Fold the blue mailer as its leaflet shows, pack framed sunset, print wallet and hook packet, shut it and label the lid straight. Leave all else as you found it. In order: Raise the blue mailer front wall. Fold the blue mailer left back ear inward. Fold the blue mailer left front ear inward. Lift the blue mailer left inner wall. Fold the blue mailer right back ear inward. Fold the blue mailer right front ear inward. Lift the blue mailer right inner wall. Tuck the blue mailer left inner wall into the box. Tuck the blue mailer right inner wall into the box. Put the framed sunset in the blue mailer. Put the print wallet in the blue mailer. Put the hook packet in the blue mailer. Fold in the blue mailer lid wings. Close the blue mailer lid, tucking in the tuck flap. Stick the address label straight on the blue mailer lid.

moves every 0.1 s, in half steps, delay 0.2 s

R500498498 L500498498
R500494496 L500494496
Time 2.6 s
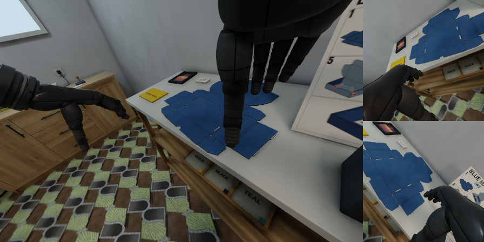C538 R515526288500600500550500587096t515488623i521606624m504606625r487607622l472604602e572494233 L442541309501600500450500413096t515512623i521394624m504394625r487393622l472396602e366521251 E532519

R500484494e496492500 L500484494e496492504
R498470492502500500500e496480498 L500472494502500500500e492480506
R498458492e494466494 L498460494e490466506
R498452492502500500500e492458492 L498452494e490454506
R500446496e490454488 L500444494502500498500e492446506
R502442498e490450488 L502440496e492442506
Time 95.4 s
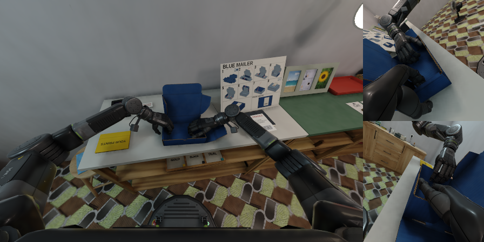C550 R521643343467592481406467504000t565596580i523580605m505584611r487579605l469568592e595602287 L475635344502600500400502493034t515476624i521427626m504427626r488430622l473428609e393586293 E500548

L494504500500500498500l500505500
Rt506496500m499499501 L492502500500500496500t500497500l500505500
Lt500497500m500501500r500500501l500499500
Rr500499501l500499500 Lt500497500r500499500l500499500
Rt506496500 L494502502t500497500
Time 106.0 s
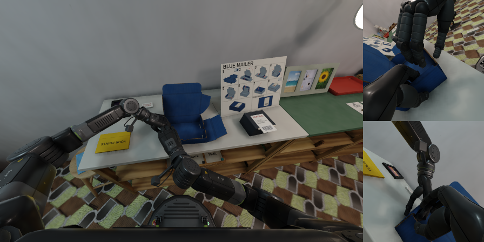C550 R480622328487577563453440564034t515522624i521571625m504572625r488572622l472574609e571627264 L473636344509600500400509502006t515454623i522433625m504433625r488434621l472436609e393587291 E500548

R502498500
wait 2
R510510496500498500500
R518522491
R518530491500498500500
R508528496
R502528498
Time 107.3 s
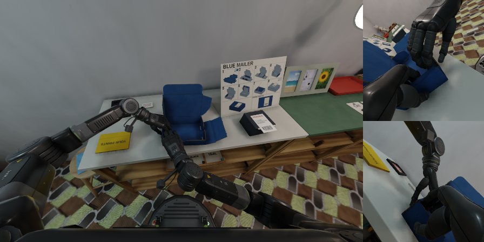C550 R483630327486577563452439564034t515522624i521571625m504572625r488572622l472574609e575628259 L473636344509600500400509502007t515455624i522433625m504433624r488434621l472436609e393587291 E500548

Lt500502499i500497500m500497500r500497500l500498500
Lt500507500i500494500m500495500r500495500l500495500
R502498500 Lt500515500i500497500r500497500
Lt500514501i499500500m500499501r500499500l500498500
Li499503500m500502501r500502500
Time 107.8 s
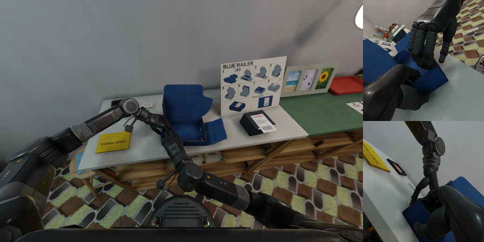C550 R483630327486577562452440564035t515522624i521572625m504572625r488572622l472574609e575628259 L473636344509600500400509502015t515459623i522429625m504429624r488430622l472432609e393587291 E500548

Li500504500m500503500r500503500
Lt500502500i500504500m500504500
Lm500504500
hold
hold
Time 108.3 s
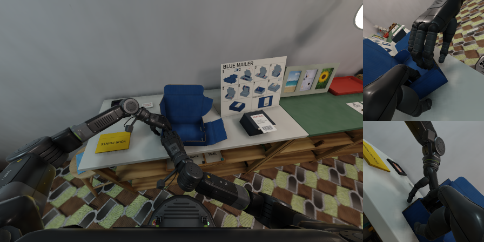C550 R483630327486577562452440564035t515522624i522572625m504572625r488572622l472574609e575628259 L473636344509600500400509502027t515473624i521431625m504430625r488431622l473430609e393587291 E500548

R502482498e501496514
R502466498
R502454500
R500456500 L502498498500498500500
R500470498 L510498494500488500500
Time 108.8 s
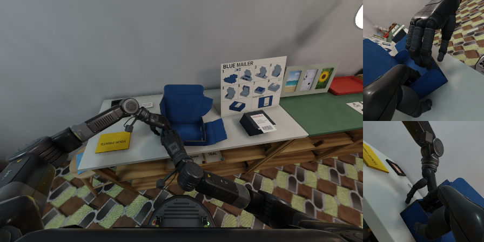C550 R483627327486577562452440564035t515522624i522572625m504572625r488572622l472574609e575627261 L473636344509600500400509502026t515474624i521432625m504433625r488432622l473430609e393587291 E500548

R502486498 L516498491500480500500
L514498491500482500500
R502498500
hold
Lt500498500i500502500m500503500r500503500l500503500
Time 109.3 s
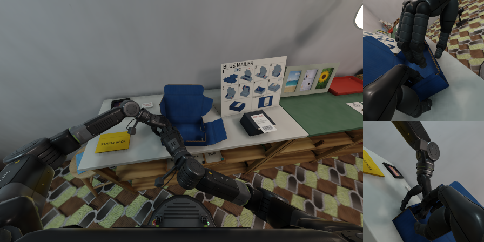C550 R483622327486577562452440564035t515522624i522572625m504572625r488572622l472574609e574627263 L475636343509600501401509493026t515474624i521432625m504433625r488432622l473430609e392588290 E500548

Lt500496500i500504500m500505500r500505500l500505500
Li500504500l500505500
Lt500496500i500504500m500505500r500505500l500505500
Lt500496500i500504500m500505500r500505500l500505500
Li500504500m500505500r500505500l500505500
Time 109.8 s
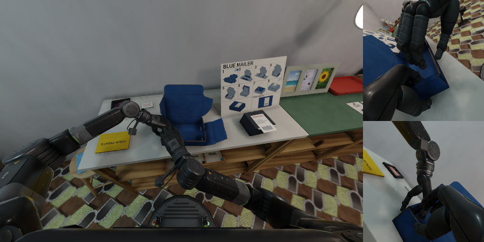C550 R483622327486577562452440564035t515522624i522572625m504572625r488572622l472574609e574627263 L475636342509600501401509492019t515470624i521436625m504437625r488436622l473434609e392588289 E500548

Lt500496500i500505500m500505500r500505500l500505500
Lt500498500i500505500m500505500r500505500l500505500
Lt500501500i500505500m500505500r499500500l500499500
Li500505500m500500499
Li500505500
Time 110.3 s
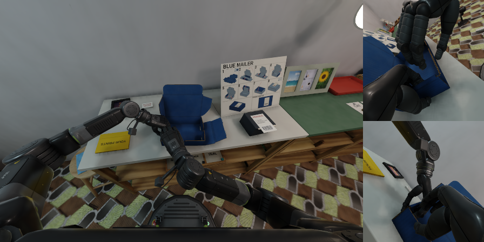C550 R483622327486577562452440564035t515522624i522572625m504572625r488572622l472574609e574627263 L475636342509600501401509492009t515467625i521442625m504444626r488443622l472441609e392588289 E500548

Lt500492498i500503499m500503499r500501500l500501500
Lt502479493i499508496m500507498r501503499l500501500
Lt504468487i499514493m500510496r501504498l500502500
Lt504467485i499516492m500511495r501504498
Li499517492l500502500
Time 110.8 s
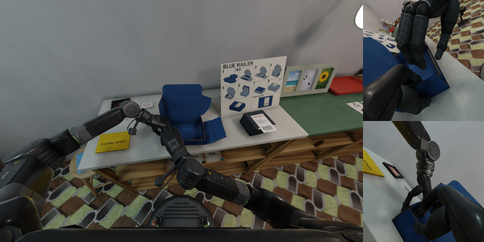C550 R483622327486577562452440564035t515522624i522572625m504572625r488572622l472574609e574627263 L475636342509600501401509492005t515466624i521447625m504445625r487443622l472440609e392588289 E500548

Lm501511494r500502499
Ll500502500
Lr500501500
hold
Li492516492m502511495l501502499
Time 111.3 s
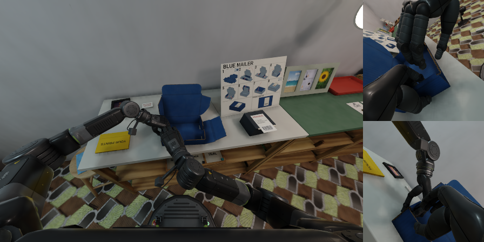C550 R483622327486577562452440564035t515522624i522572625m504572625r488572622l472574609e574627263 L475636342509600501401509492003t517465624i528448625m503446625r488445621l472443609e392588289 E500548

hold
Li494518491m501511494r500502499
hold
R500504500500498500500 Lt502473488i500515493m500510494l499499500
R496516502500496500500 Lt502476490i500513494m501509495
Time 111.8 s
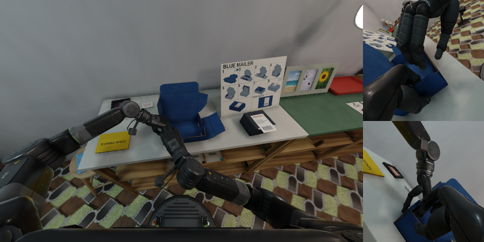C550 R483622327486577562452440564035t515522624i522572625m504572625r488572622l472574609e574627263 L475636342509600501401509492003t516464624i520446625m505446626r488445621l473445608e392588289 E500548

R494524502500496500500 Lt501478491
R496528500 Lt501480492m501509496
R500528498 Lt501481493m501508496
R502528498 Lt500482493i498513495r500500501
R502526498i500498500 Lt500490497i499507498m500504498r500500501
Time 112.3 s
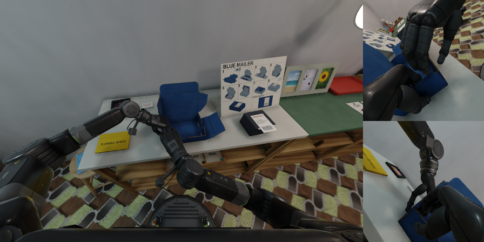C550 R482626327485577562451440563035t515522624i522572625m504572625r488572622l472574609e574627262 L475636342509600501401509492004t516465624i522446625m504446625r488446620l472444608e392588289 E500548

Ri500495500 Lt500499500i501500500m499500500r500500499
Ri500492500 Lt500501500i501499500m499499500r500499499l500499500
Ri500491500 Lt500501500i500498500m500498500r500498499l500498500
Ri500489499 Lt500501499i500498499m500498499r500497500l500497500
R502518504i501488499 Lt501502499i500498499m500497499r500497500l500497500
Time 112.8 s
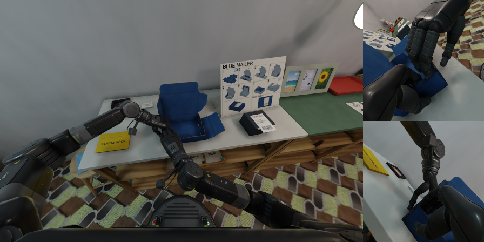C550 R481628327483575563451438561038t515522624i521578626m504572625r488572622l472574609e575627260 L475636343509600501401509492007t515467624i523444626m504445626r488445620l472444608e392588290 E500548

Ri501487499 Lt501507500i500491500m500490500r500491501l500492500
Ri501486498 Lt500508500i499490500m500490500r500491501l500491501
Ri500485498 Lt499504500r500492501l500492501
Ri500483498 Lt499501500i499497500m500497500
Ri500482497 Ll500498500
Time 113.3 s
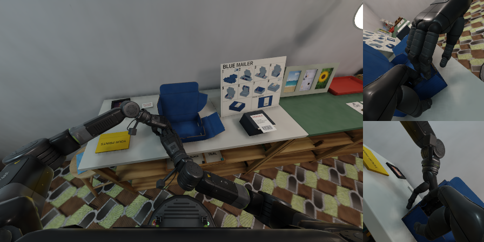C550 R481628328483575564452437561038t515522624i521578626m504572625r488572622l472574609e575627260 L475636343509600501401509492022t516473624i522436625m504436625r488436621l472435609e392588290 E500548

Ri500481497
Ri501481497
Ri501480496
Ri500479496
Ri500479496
Ri500478495
Ri500477495
Ri499477495
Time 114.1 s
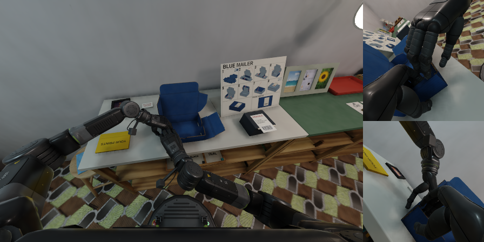C550 R481627328483575564452437561037t515522624i521575626m504572625r488572622l472574609e575627260 L475636343509600501401509492026t515474624i521433625m504433625r488432621l472430609e392588290 E500548

Ri499476494 L502500502
hold
Ri500476494
L500500502
Ri499475493
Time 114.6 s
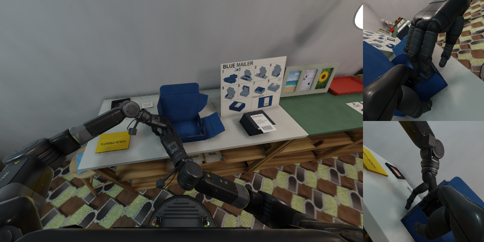C550 R481627328483575564452437561036t515522624i521574626m504572625r488572622l472574609e575627260 L475636343509600501401509492026t515474624i521433625m504433625r488432621l472430609e392588290 E500548

Ri499475493
hold
Ri500474492
hold
R506506500e505494512
R510468500i499474492e503488528
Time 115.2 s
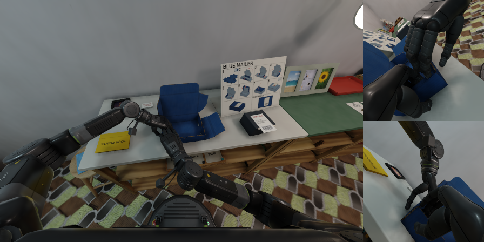C550 R481627328483575564452437561035t515522624i521573626m504572625r488572622l472574609e575627260 L475636343509600501401509492026t515474624i521433625m504433625r488432621l472430609e392588290 E500548

R522440505490496494500i499474492e512478547
R541436512484488491500i499486494e537462564
R557448519475480487500i500509503
R567464521471474483500i500517506
R573470523471474483500i500518506 L502482500t500504500i500496500m500496500r500496500l500496500
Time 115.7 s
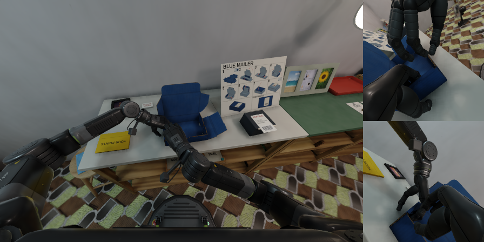C550 R486618329484580557446444563023t515522624i520548618m504572625r488572622l472574609e578624268 L475636343509600501401509492026t515474624i521433625m504433625r488432621l472430609e392588289 E500548

R573474521471474485500i501514503 L502444498
R573476521471474485500i501508502 L504412500500498500500
R573474521471474485500 L514408499500492502500e495458518
R573474521471476485500 L522430497498482504500
R571474523471476485500 L528458499498472506500
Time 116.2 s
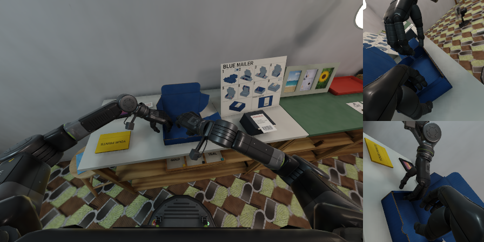C550 R503612335487593534426468559034t515522624i521571625m504572625r488572622l472574609e597604282 L475625343509600501401509491034t515478624i521429625m504429625r488429621l472427609e391584290 E500548

R571478523469476485500 L530478499498464506500
R569478523469476485500 L532488501498462506500
R571480519473478489500 L532492499498460504500
R575486517482482497500 L532496499498460504500
R581500512494490506500 L530506499498462504500
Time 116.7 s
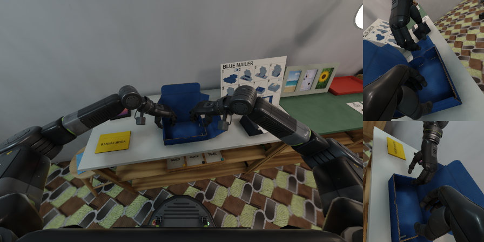C550 R521607341495599510413491548034t515522624i521571625m504572625r488572622l472574609e607586287 L482617343504600501406504466034t515478624i521429625m504429625r488428621l472427609e392579294 E500548

R588516508507502518500 L530520499498468506500
R594530504515510527500 L528544499500474504500
R596534504519514531500 L518574499500486502500
R594536504519514531500 L506590498
R592536504521514531500 L498576498
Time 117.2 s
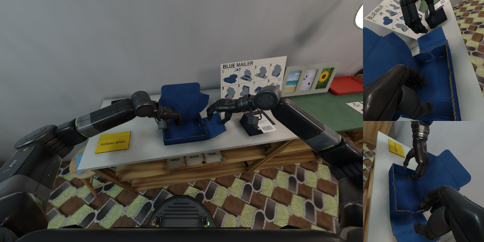C550 R541610344483598510413481546034t515522624i521571625m504572625r488572622l472574609e618583276 L489623344500600500419500442034t515478624i521429625m504429625r488428621l472427609e397582298 E500548

R588536504521514531500 L496550498e502516492
R586538504521514531500 L496536500
R572550505517514527500 L498530500
R542574502511508518500
R512582501504504508500e475554485 Lt500500501
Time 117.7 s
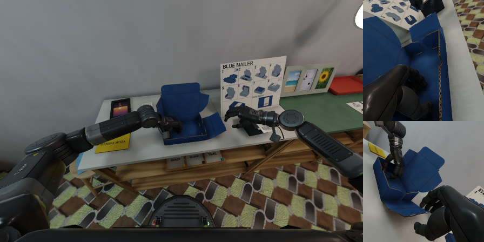C550 R562618348460587529428451550034t515522624i521571625m504572625r488572622l472574609e627584254 L489637344501600500419501441035t515479624i521429625m504429625r488428621l472427609e399588295 E500548

R496556502e484532497 Lt501495500i500501500m500501500
Re496508500 Lt501490499i500504500m500502500
Lt502486498i500506499m500503499
Lt501487498
Lt501491499i500503500m500501500
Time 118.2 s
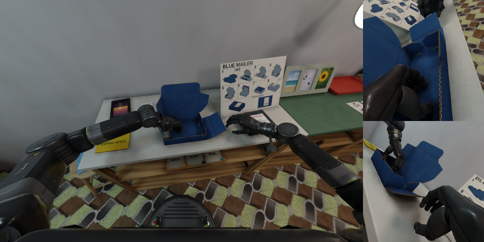C550 R565630348456584533433445550034t515522624i521571625m504572625r488572622l472574609e623593249 L489637345500600500419500441034t515479624i521430625m504430625r488428621l472427609e399589296 E500548

L496518498t501497500i500499501m500499501
Lt500501501i500497501m500498501
R496500504 Lt500503501i500496501
Lt500504501i500495501
Lt500505501m500498500
R498498502
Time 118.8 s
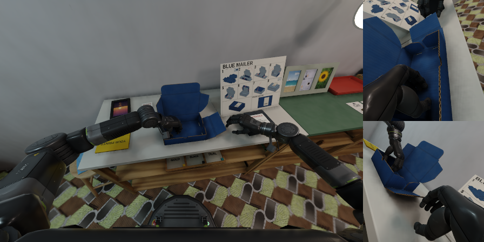C550 R565630348456584533433446550034t515522624i521571625m504572625r488572622l472574609e623593250 L489637345501600501419501441022t515471623i521435625m504432625r488428621l472427609e399589296 E500548

hold
Lt500506502m500498501
R494498508502506500500
R491498518502514502500
R473498517504514504500 Lt500506501
R456496510506504508500
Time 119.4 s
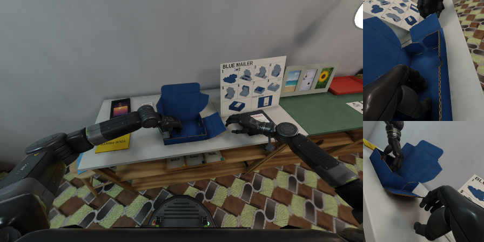C550 R564630349457584534434445551034t515522624i521571625m504572625r488572622l472574609e623593250 L489637345501600501419501442024t515471623i521433625m504430625r488428621l472427609e399589296 E500548

R442494501513492513500
R440492499517484519500
R440492497517480521500
R440482501515476519500i500501500e459546518
R442476503511476516500e467528530
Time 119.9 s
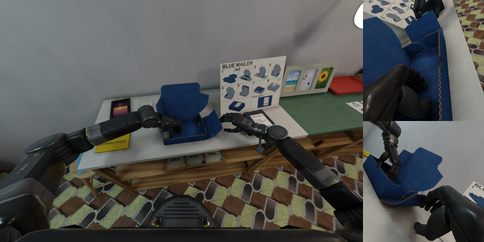C550 R553629351447575540440434545034t515522624i521571625m504572625r488572622l472574609e618601250 L489637345501600501419501441025t515472623i521433625m504430625r488428621l472427609e399589296 E500548

R440476503509474512500e472520537
R440480501504474508500e474514541
R436482501502470504500e476508549
R440486503498468498500e481496559
R444492505498466492500
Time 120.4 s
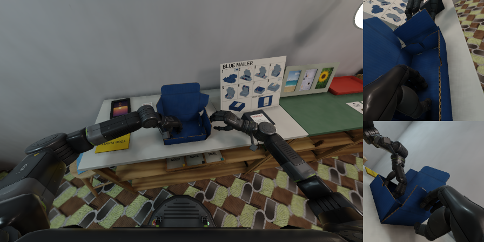C550 R539623350432565532441424528034t515522624i521571625m504572625r488572622l472574609e609609256 L489637345501600501419501442025t515472623i521433625m504430625r488428621l472427609e399589296 E500548

R454498506495468484500
R460504506495466480500
R472506505493470474500i501504501
R482508505493476468500i501504501
R488506505494482462500
